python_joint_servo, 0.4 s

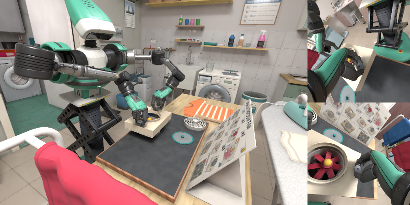R joints 112 43 -113 127 53 -78 103, 456 -95 131, 0 1 -100, 98 -19 -1, 17, tips 14 31 124, 24 63 125, 5 62 125, -10 43 56, -22 42 51. L joints 102 42 -104 89 132 -75 -89, 455 105 130, 0 -1 -100, 60 80 -1, 16, tips 15 -31 123, 24 -63 125, 6 -63 124, -10 -43 56, -22 -42 51. Torso joints 236. Base. Camera 813 -636 498, -43 82 -38, 87 48 5
right.servo_j([1.949, 0.742, -1.965, 2.210, 0.925, -1.366, 1.794])
right.gripper.move(0.017)
right.move_thumb(0.014, 0.031, 0.124)
right.move_index(0.024, 0.063, 0.125)
right.move_middle(0.005, 0.062, 0.125)
right.move_ring(-0.010, 0.043, 0.056)
right.move_little(-0.022, 0.042, 0.051)
left.servo_j([1.788, 0.727, -1.823, 1.550, 2.305, -1.310, -1.558])
left.gripper.move(0.016)
left.move_thumb(0.015, -0.031, 0.123)
left.move_index(0.024, -0.063, 0.125)
left.move_middle(0.006, -0.063, 0.124)
left.move_ring(-0.010, -0.043, 0.056)
left.move_little(-0.022, -0.042, 0.051)
torso.move(0.236)
base.move(0.000, 0.000, 0.000)

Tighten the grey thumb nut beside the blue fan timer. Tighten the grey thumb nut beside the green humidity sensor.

right.servo_j([1.897, 0.443, -1.892, 1.926, 1.267, -1.808, 2.491])
right.gripper.move(0.002)
right.move_thumb(0.019, 0.055, 0.116)
right.move_index(0.021, 0.051, 0.121)
right.move_middle(0.006, 0.051, 0.120)
right.move_little(-0.021, 0.041, 0.052)
left.servo_j([1.786, 0.439, -1.830, 1.311, 2.216, -1.770, -2.214])
left.gripper.move(0.001)
left.move_thumb(0.017, -0.061, 0.111)
left.move_index(0.021, -0.048, 0.119)
left.move_middle(0.006, -0.049, 0.118)
left.move_ring(-0.011, -0.043, 0.055)
torso.move(0.235)
